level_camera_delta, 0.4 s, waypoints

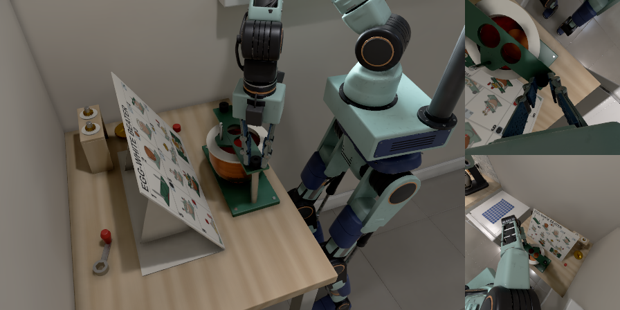R 52 587 613, 0 100 0, 97 0 -25, 26. Base. Camera 758, 0 69 72, 100 0 0

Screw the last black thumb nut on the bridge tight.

R501499500500558501474
